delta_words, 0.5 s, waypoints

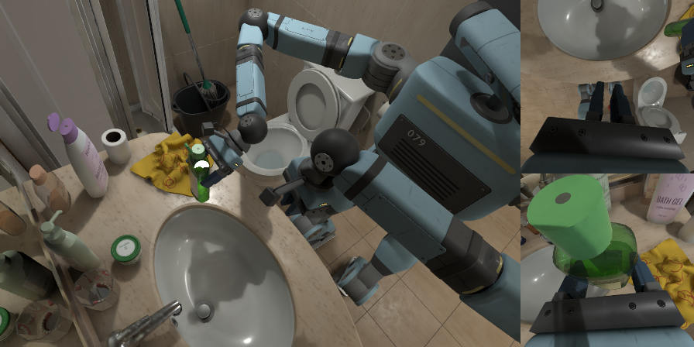R -55 667 428, -71 50 -49, -57 0 82, 65. L 149 540 284, -16 99 -6, -36 0 93, 14. Camera 1755, 13 83 54, 99 -15 0

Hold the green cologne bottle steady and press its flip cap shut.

R right 98 down 24 away 26 ccw 20 close 10 L left 57 down 18 away 80 tipnear 3 cw 18 tipleft 11 close 14
